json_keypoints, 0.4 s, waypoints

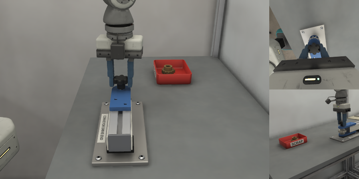R 460 252 102, 0 0 -100, 100 9 0, 37. Camera 627 -390 397, -18 88 -43, 98 20 -1
{"arm": {"points": [460.1, 251.7, 221.8, 431.5, 248.9, 101.9, 488.3, 254.2, 101.8]}}

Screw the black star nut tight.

{"arm": {"points": [459.0, 251.5, 222.7, 434.6, 274.3, 102.5, 485.2, 228.8, 102.9]}}
